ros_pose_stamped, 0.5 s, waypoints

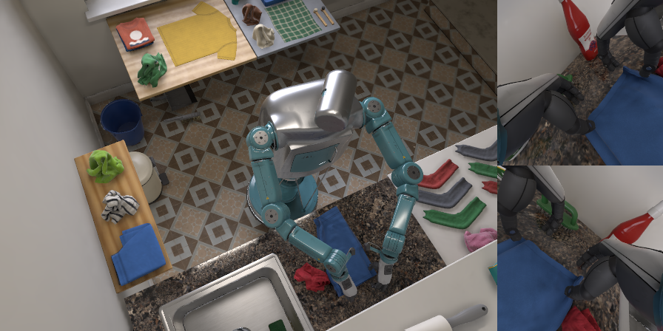R 672 -58 970, -7 11 -99, 98 19 -5, 49, tips 15 15 124, 21 79 125, 4 79 125. L 670 66 971, -7 -12 -99, -99 16 5, 48, tips 15 -15 124, 21 -79 125, 4 -79 125. Base. Camera 698 -519 2539, -37 14 -92, 29 96 3
right_pose: {position: {x: 0.6720, y: -0.0576, z: 0.9696}, orientation: {x: -0.635, y: -0.770, z: -0.019, w: 0.063}}
right_gripper: {position: 0.0491}
right_thumb: {thumb_x: 0.0152, thumb_y: 0.0147, thumb_z: 0.1242}
right_index: {index_x: 0.0208, index_y: 0.0789, index_z: 0.1254}
right_middle: {middle_x: 0.0042, middle_y: 0.0787, middle_z: 0.1253}
left_pose: {position: {x: 0.6703, y: 0.0661, z: 0.9714}, orientation: {x: 0.647, y: -0.759, z: 0.022, w: 0.064}}
left_gripper: {position: 0.0483}
left_thumb: {thumb_x: 0.0148, thumb_y: -0.0154, thumb_z: 0.1244}
left_index: {index_x: 0.0211, index_y: -0.0788, index_z: 0.1254}
left_middle: {middle_x: 0.0044, middle_y: -0.0787, middle_z: 0.1253}
base: {forward: 0.0000, left: 0.0000, turn_left: 0.000}

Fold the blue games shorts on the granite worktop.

right_pose: {position: {x: 0.6865, y: -0.0520, z: 0.9444}, orientation: {x: -0.571, y: -0.818, z: -0.013, w: 0.066}}
right_gripper: {position: 0.0489}
right_thumb: {thumb_x: 0.0153, thumb_y: 0.0145, thumb_z: 0.1242}
right_index: {index_x: 0.0208, index_y: 0.0785, index_z: 0.1260}
right_middle: {middle_x: 0.0041, middle_y: 0.0781, middle_z: 0.1253}
left_pose: {position: {x: 0.6639, y: 0.0623, z: 0.9451}, orientation: {x: 0.718, y: -0.693, z: 0.027, w: 0.060}}
left_gripper: {position: 0.0486}
left_thumb: {thumb_x: 0.0147, thumb_y: -0.0154, thumb_z: 0.1245}
left_index: {index_x: 0.0211, index_y: -0.0790, index_z: 0.1249}
left_middle: {middle_x: 0.0050, middle_y: -0.0789, middle_z: 0.1245}
base: {forward: -0.0002, left: 0.0000, turn_left: 0.000}
